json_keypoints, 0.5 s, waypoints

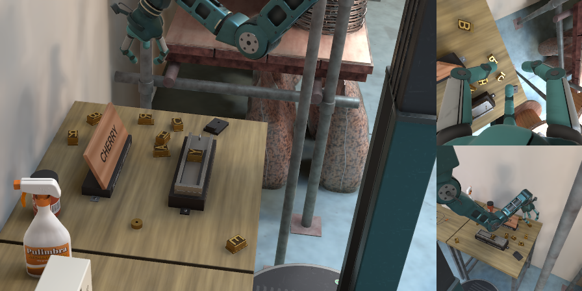R 548 -230 956, 5 -35 -93, -79 -59 18, 52, tips 0 -34 153, 30 17 153, -30 17 153. Camera 227 1406 1791, 5 -83 -56, -99 -11 6
{"arm": {"points": [541.2, -187.2, 1068.1, 576.1, -208.8, 949.8, 519.4, -250.8, 962.5], "thumb": [0.0, -34.0, 152.6], "index": [29.9, 17.2, 152.8], "middle": [-29.5, 17.0, 152.7]}}

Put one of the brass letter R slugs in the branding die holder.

{"arm": {"points": [541.1, -187.4, 946.1, 575.9, -208.9, 827.8, 519.3, -250.9, 840.5], "index": [30.2, 17.4, 152.9], "middle": [-29.9, 17.7, 152.7]}}
